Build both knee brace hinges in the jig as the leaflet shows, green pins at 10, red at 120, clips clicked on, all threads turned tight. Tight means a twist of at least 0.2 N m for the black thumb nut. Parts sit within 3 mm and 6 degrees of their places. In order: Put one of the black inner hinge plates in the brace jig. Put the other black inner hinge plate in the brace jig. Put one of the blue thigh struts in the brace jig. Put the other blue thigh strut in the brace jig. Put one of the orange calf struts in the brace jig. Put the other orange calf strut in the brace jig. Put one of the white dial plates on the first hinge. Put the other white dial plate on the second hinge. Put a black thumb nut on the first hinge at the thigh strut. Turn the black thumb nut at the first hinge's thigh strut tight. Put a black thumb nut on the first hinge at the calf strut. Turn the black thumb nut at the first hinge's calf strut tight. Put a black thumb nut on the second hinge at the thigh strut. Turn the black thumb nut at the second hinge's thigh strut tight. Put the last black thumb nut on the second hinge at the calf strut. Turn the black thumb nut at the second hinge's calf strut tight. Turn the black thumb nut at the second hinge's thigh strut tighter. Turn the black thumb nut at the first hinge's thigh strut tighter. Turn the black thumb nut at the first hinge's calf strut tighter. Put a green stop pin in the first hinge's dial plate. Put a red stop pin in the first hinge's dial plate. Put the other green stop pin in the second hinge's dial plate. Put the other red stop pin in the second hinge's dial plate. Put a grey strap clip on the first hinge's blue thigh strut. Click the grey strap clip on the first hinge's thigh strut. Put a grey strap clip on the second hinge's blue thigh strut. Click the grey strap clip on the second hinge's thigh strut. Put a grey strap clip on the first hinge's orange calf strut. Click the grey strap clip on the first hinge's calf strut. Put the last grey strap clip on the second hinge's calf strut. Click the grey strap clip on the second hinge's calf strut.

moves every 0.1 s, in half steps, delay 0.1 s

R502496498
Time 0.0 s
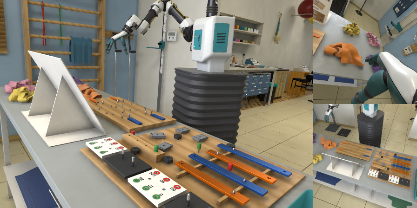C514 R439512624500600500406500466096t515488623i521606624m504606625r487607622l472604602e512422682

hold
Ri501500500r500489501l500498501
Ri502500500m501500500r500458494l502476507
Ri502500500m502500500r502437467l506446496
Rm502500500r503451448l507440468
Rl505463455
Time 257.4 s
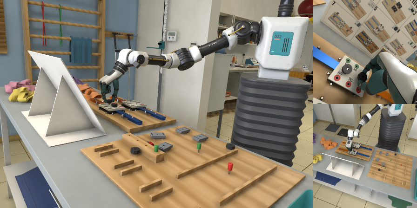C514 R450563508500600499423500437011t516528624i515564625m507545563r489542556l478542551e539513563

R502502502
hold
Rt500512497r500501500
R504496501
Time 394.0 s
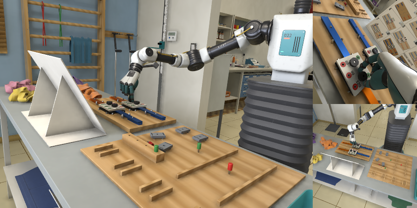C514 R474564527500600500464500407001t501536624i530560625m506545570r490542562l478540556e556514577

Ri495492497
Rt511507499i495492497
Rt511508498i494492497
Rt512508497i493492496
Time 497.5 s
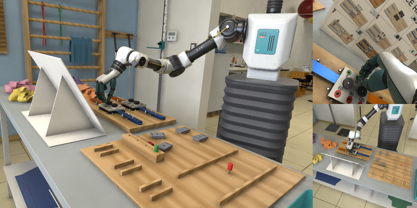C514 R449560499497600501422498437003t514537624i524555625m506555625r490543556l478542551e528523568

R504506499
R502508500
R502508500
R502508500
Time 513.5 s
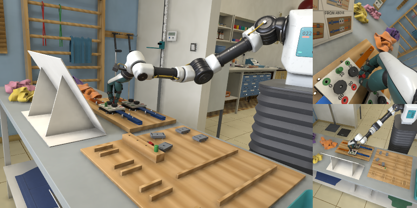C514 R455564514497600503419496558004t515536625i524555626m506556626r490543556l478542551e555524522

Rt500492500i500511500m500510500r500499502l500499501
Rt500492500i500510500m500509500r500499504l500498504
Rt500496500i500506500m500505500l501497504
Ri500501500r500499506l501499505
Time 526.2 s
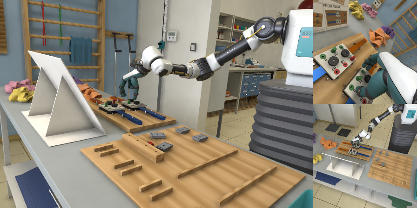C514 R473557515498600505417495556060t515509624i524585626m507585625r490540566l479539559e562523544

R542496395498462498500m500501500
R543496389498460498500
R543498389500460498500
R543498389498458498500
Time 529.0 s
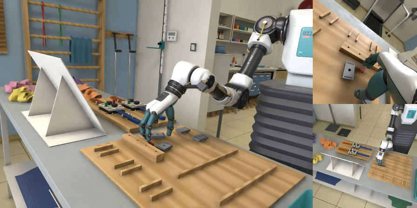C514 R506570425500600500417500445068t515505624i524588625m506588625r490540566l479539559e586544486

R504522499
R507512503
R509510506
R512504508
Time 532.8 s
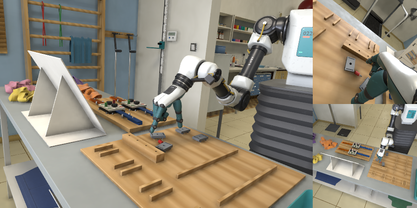C514 R513563429500600500417500445071t515488623i515604624m506544578r490540566l479539559e589547490

hold
R502498498507500505500t500510501i500489501
R499500496514502510500t500512501i500488501
R499502492523502516500t500514501i500488499
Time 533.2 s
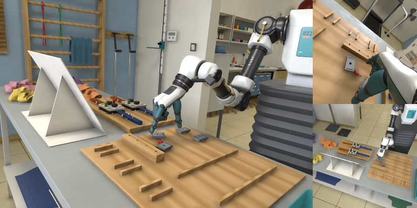C514 R512564429498600502417500445064t515492624i515597626m506543574r490540566l479539559e589547489

R499502492530502521500i500489489
R501502492533502523500i501487483
R499504492533502524500t500501497i501490485
R498504490533502524500t500505493i501491493
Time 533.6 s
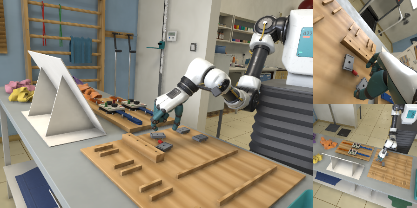C514 R511565429485596522416499446042t515504625i516579612m506543574r490540566l479539559e594545480

R496504491535502524500t500511485i501490498
R497504492535502522500t500510484i501495500
R497506492535502522500t501509489i501495500
R499506492535502522500t501509495i500497500
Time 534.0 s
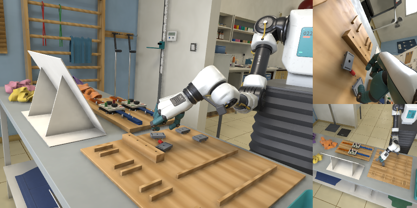C514 R509566428471585544415499447026t516516609i517570608m506543574r490540566l479539559e598543473

R497506494533502523500t501511499i500497500
R497504494526502520500t500501499i500498499
R499504496519502513500t500500499i500499500
R502502498511502506500t500501500
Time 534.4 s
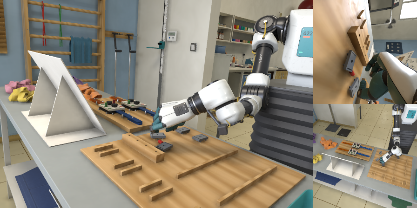C514 R508567427461570560415498448017t517523606i517567608m506543574r490540566l479539559e600541469

R502498500505500503500
hold
R502496502t500502499i500497499
Rt501502500i500499500
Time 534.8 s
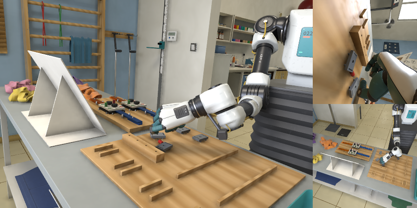C514 R508567427460567563414498448014t517526606i517566608m506543574r490540566l479539559e599540468

R502506502
R502520502i500501500
R503530504500498500500
R502530502
R502524502
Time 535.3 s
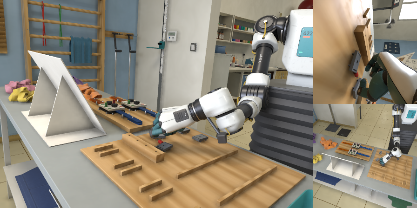C514 R508571427460567563415498448012t518528607i517566608m506543574r490540566l479539559e600541469

R502518502
R502514500498500500500
R502510500
R502506500
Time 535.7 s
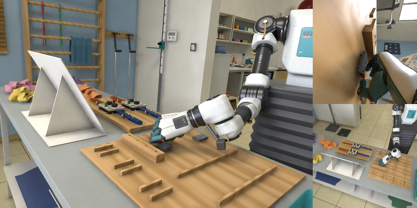C514 R508576427460567562415498448012t518528607i517567608m506543574r490540566l479539559e599541470

hold
hold
R502498502
Rt501505500i501495500
hold
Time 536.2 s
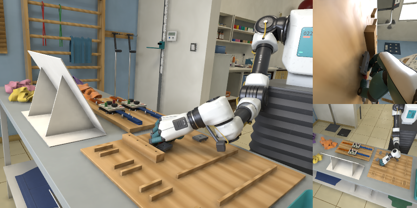C514 R508577427460567562415497448012t517528606i517566608m506543574r490540566l479539559e599541470

Ri500495500
Ri500495500
Ri500495500
Rt500502500i500495500
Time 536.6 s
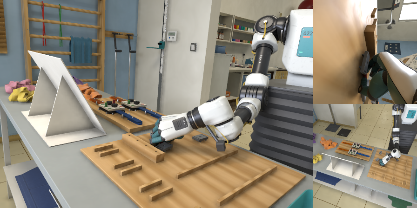C514 R508577427460567562415497448005t517532606i518561608m506543574r490540566l479539559e599541470

Rt500503500i500495500
Rt500503500i501495500
Rt501500500i500498499
Rt501502498i501497497m500500499r500500499l500500499
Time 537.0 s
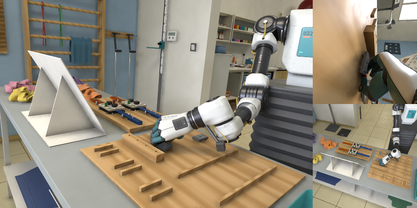C514 R508576427460567562415497448001t517534607i518557609m506543574r490540566l479539559e599541470

Rt501504498i501496497m500500497r500500497l500500497
Rl501500497
Ri501495498m500500497r500500497
Rm500500497r500500497l501501498
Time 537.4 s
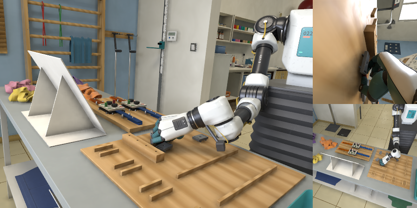C514 R508577427460567562415497448001t518534606i519557608m506543571r490540563l479539557e599541470

Rm500500497l500500498
Rm500500497r500500497l500500498
R504496499t500504498m500500497l500500498
R504492499m500500497r499500497l500501498
R504486499
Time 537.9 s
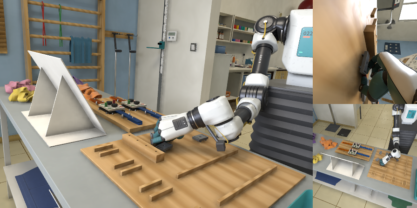C514 R508576427460567562415497448001t518534606i519557608m506543566r491540559l479540554e599541470

R502480502t500503499i500496499m500501498r500501498l500501499
R502476502t500502499i500497499m500501500r500502500
R502474500m500501502r500501501l500500501
R502470500m500500503r500500502
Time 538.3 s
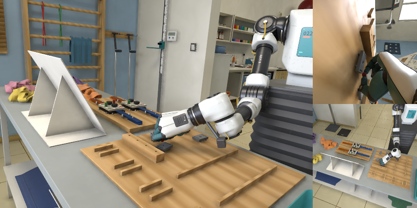C514 R508573427460567562415497448001t517534606i518557608m506544565r490542558l478541552e600541470

R502466500r500500502l500499502
R502470500
hold
hold
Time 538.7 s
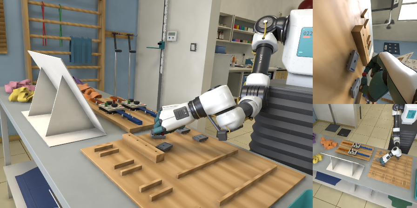C514 R508568427460567562415497448001t517534606i518557608m506544567r490542560l478540554e600541469

hold
R502496502
hold
R502490502
R502464500
R504434499
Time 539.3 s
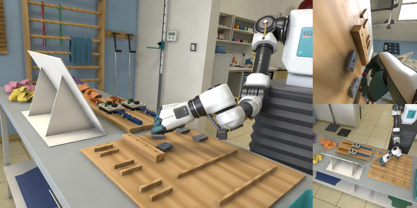C514 R508567427460567562415497448001t517534606i518557608m506544567r490542560l478540554e600541469

R504414499
R504416499
R502444500
R502476500
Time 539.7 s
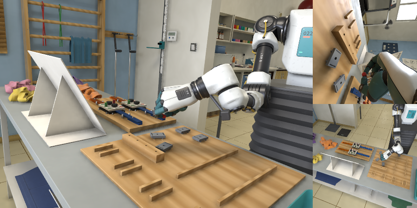C514 R508552427460567562415497447001t517534606i518557608m506544567r490542560l478540554e599539467

R502494502
hold
hold
B498500495
B492500480
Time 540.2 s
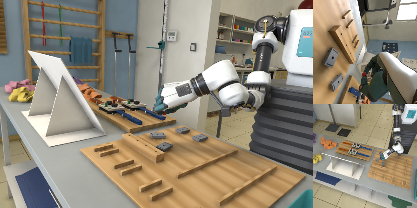C514 R508551427460567562415497448001t517534606i518557608m506544567r490542560l478540554e599539466

B485500462
B480500449
B479500447
B482499454
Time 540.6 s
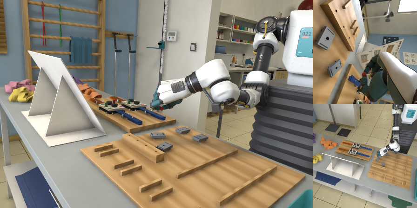C514 R506551445466567566410497456001t517534606i518557608m506544567r490542560l478540554e601539476

B490499472
hold
hold
hold
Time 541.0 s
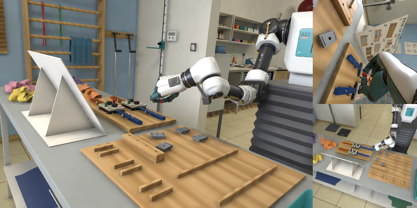C514 R507551464472568568407497464001t517534606i518557608m506544567r490542560l478540554e603538485

hold
hold
hold
hold
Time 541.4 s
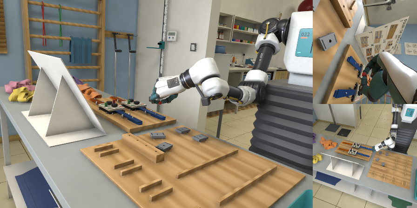C514 R506551463472567568407497464001t517534606i518557608m506544567r490542560l478540554e603539485

hold
hold
hold
hold
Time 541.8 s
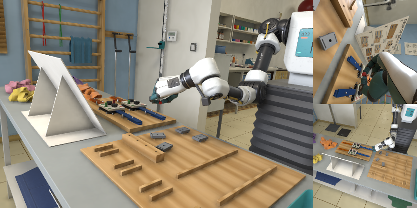C514 R506551463472567568407497464001t517534606i518557608m506544567r490542560l478540554e603538485

R497496515491500497500
R490494532482502493500
R481492552472504491500
R477492563465504488500
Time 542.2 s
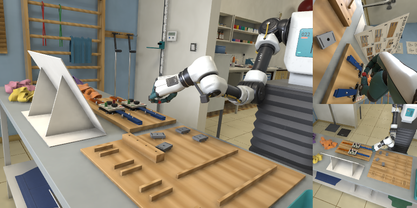C514 R505551466473572564407497464001t517534606i518557608m506544567r490542560l478540554e601539487

R474494572463506486500
R472492572461506487500
R474492570461504487500
R474492570461504487500
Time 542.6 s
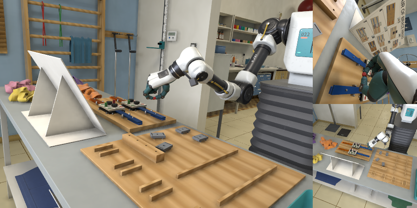C514 R500551478482587546405497468001t517534606i518557608m506544567r490542560l478540554e593542500

R474494572461504487500
R474494572459506489500t501503499i501496498
R474494572459506489500t501502499i501497498r500500499l501501499
R474494572459504489500l501500500
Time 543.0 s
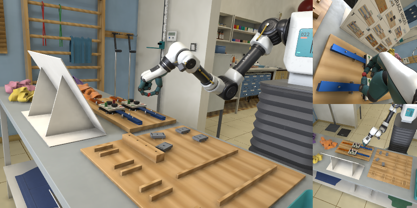C514 R494551492491597521404497472001t517534606i519557608m506544567r490542560l478540554e584541523

R474496572459504489500
R474496572459504489500t500503499i500496498
R474496572459504489500m500500499l500501499
R474496572457504489500t500504498m500500498r500501499
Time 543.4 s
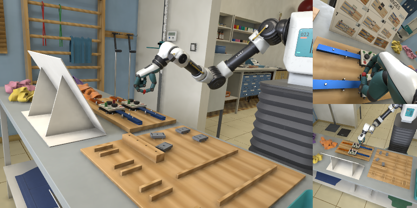C514 R488551507500600491403497476001t518534606i519557608m506544567r490542559l479540554e578527560

R474498572458506491500i501495498m500500497r500501498l500501498
R474498572458506491500
R474498572458506491500m500501498r499501498l500501498
R473498574458506491500
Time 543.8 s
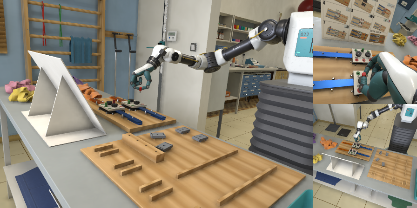C514 R484551518505594467402498479001t518534606i519556608m506544564r490542558l478541552e578513576

R474500570462506495500
R479504561467504496500
R488526537477502498500
R497550517487502498500
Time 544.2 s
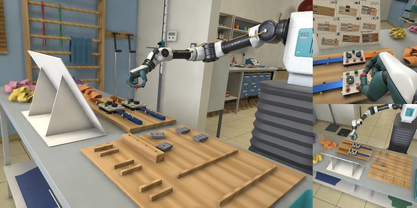C514 R478552532508581442401497484002t518534606i519556608m506545563r489543556l478542551e577503581

R502560500i501496497
R504548497t500502499i500497498m500500501r500499501l501499501
R504526497i500498498m500499502r500499502l501499502
Rm500499503r500499503l501499502
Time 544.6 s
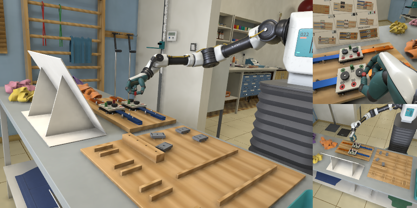C514 R478562533508579439401498484002t518534606i519557608m506545563r490543557l478542551e577510577

R504498499m500499503l500499502
hold
hold
hold
R504500499
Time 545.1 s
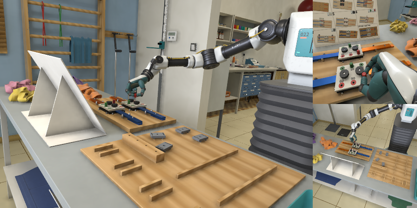C514 R478564533508579439401498484001t518534606i518557608m506544567r490542560l478540554e577511576

R504504499
R504506497
R504506497500498502500
R504506499
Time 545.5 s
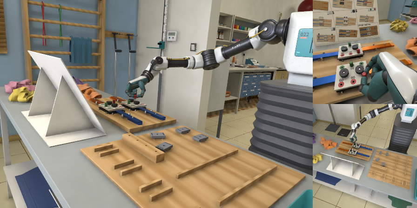C514 R478565533508579439401497484001t518534606i518557608m506544567r490542560l478540554e577512575

R504508499
R504510499m500500501r500500501l501500501
R502508498
Rt500501500i500498500l501500500
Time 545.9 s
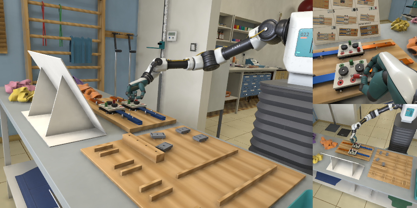C514 R478567533508579439401497483000t518536605i519555607m506543567r490542560l478540555e577513574

Rt500502501i500498501m500500507r500498506l500499505
Rt499504501i500497501
R504496499i500497501r500499504
Rt500504500
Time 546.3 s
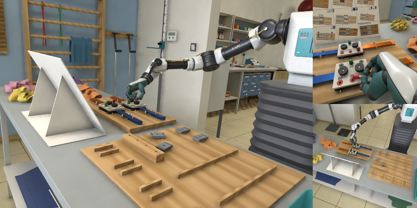C514 R478568533508579439401497483000t517538606i519553608m506543573r490540566l478539559e577513574

Rt500504500
Rt501501499i501498498
R504494497t500499499i500499498
Rt500494501i499506500
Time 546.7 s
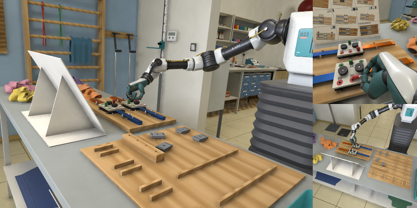C514 R478568533508579439401497483000t517540607i519552608m506543574r490540566l478539560e577513574

R504486499t500489500i498513500
R504474499t500489500i498513500
R502468500504500501500
R504472497513500502500
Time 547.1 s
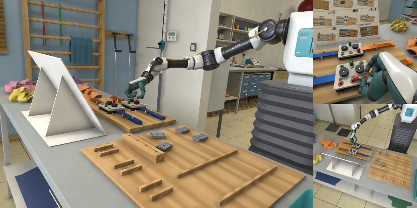C514 R478565533508579439401497484010t517529606i518565608m506543574r490540566l478539560e577512575

R503480495523500502500i500501500
R505482493531500504500
R505484493536500506500
R505484493538500505500
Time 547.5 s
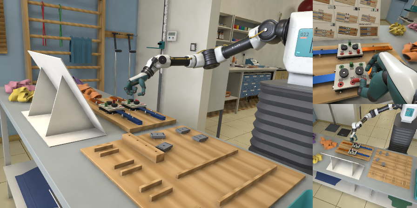C514 R478562533506588453401498483013t517528606i517567608m506543574r490540566l478539560e578511577

R503484493538500505500
R503484491538500505500
R503484493538500505500
R503484493538500505500
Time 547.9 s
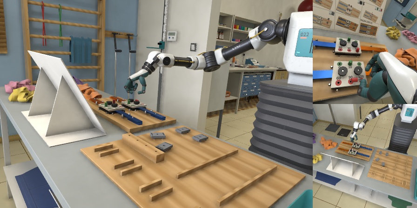C514 R478560533503597477402499483013t517528606i517567608m506543574r490540566l478539560e578514575

R503484493533500504500
R503484493527500503500
R504488497519500503500
hold
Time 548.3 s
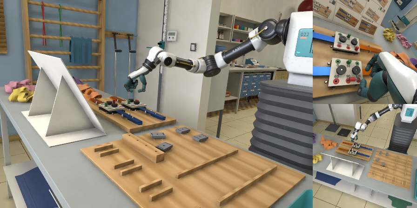C514 R478558532500600498402500483013t517528606i517567608m506543574r490540566l478539560e577520568

hold
R502494500500498500500t500501500i500499500
R504496497506494501500t500502499i500498499
R505498495515488503500t500504499i500496499m500500497r500501498l501500498
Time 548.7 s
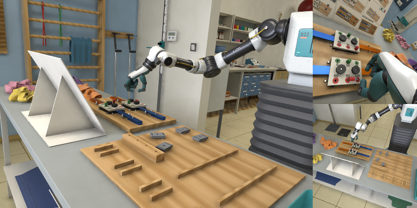C514 R478557533500600501402500482012t517528606i517566608m506543574r490540566l478539560e577521566

R506502491521482506500t500501500i500499500m500500499r500501500l501500500
R506502491526478509500t500502499i500498499m500500499r500500499l501500499
R506502491528474511500t500499500i500499500m500500502r500500501l500500501
R509502492528474511500t500502499i500497499m500501500r500500499l500500499
